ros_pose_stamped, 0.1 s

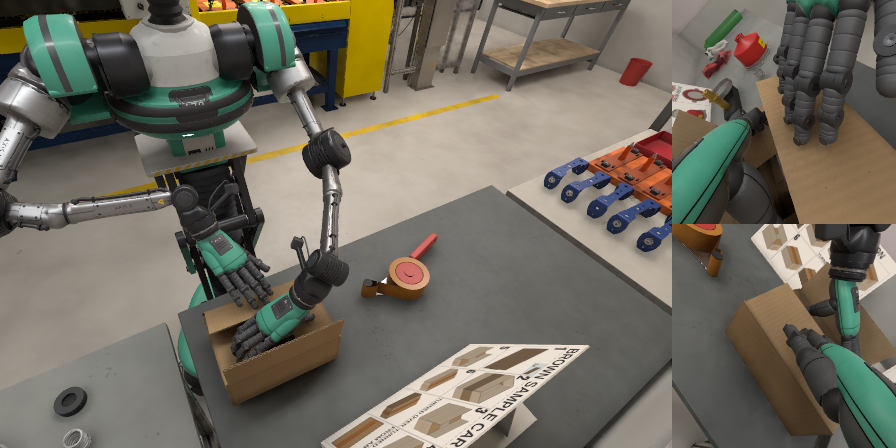R 354 -32 117, -1 -2 -100, 92 39 -1, 30, tips 55 104 74, 27 143 97, 5 155 99, -18 145 97, -39 122 86. L 509 -4 86, 0 -2 -100, 4 100 -2, 96, tips 15 37 106, 21 -129 107, 4 -131 108, -12 -131 104, -31 -124 84. Base. Camera 873 -113 796, -59 39 -70, 49 87 7
right_pose: {position: {x: 0.3544, y: -0.0323, z: 0.1167}, orientation: {x: 0.550, y: 0.835, z: -0.011, w: 0.003}}
right_gripper: {position: 0.0302}
right_thumb: {thumb_x: 0.0552, thumb_y: 0.1043, thumb_z: 0.0742}
right_index: {index_x: 0.0267, index_y: 0.1434, index_z: 0.0967}
right_middle: {middle_x: 0.0051, middle_y: 0.1555, middle_z: 0.0992}
right_ring: {ring_x: -0.0179, ring_y: 0.1448, ring_z: 0.0975}
right_little: {little_x: -0.0393, little_y: 0.1224, little_z: 0.0857}
left_pose: {position: {x: 0.5094, y: -0.0038, z: 0.0856}, orientation: {x: -0.021, y: -1.000, z: 0.008, w: 0.001}}
left_gripper: {position: 0.0960}
left_thumb: {thumb_x: 0.0150, thumb_y: 0.0367, thumb_z: 0.1057}
left_index: {index_x: 0.0211, index_y: -0.1293, index_z: 0.1068}
left_middle: {middle_x: 0.0036, middle_y: -0.1308, middle_z: 0.1075}
left_ring: {ring_x: -0.0124, ring_y: -0.1308, ring_z: 0.1044}
left_little: {little_x: -0.0306, little_y: -0.1242, little_z: 0.0845}
base: {forward: 0.0000, left: 0.0000, turn_left: 0.000}

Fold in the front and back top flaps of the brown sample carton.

right_pose: {position: {x: 0.3645, y: -0.0393, z: 0.0974}, orientation: {x: 0.558, y: 0.830, z: -0.003, w: 0.007}}
right_gripper: {position: 0.0292}
right_thumb: {thumb_x: 0.0552, thumb_y: 0.1041, thumb_z: 0.0745}
right_index: {index_x: 0.0267, index_y: 0.1435, index_z: 0.0966}
right_middle: {middle_x: -0.0016, middle_y: 0.1545, middle_z: 0.1007}
right_ring: {ring_x: -0.0187, ring_y: 0.1442, ring_z: 0.0973}
right_little: {little_x: -0.0392, little_y: 0.1218, little_z: 0.0863}
left_pose: {position: {x: 0.5092, y: -0.0013, z: 0.0783}, orientation: {x: -0.019, y: -1.000, z: 0.000, w: 0.006}}
left_thumb: {thumb_x: 0.0168, thumb_y: 0.0336, thumb_z: 0.1082}
left_index: {index_x: 0.0211, index_y: -0.1300, index_z: 0.1070}
left_middle: {middle_x: 0.0046, middle_y: -0.1209, middle_z: 0.1125}
left_ring: {ring_x: -0.0126, ring_y: -0.1313, ring_z: 0.1042}
left_little: {little_x: -0.0308, little_y: -0.1246, little_z: 0.0837}
base: {forward: 0.0000, left: -0.0001, turn_left: 0.000}
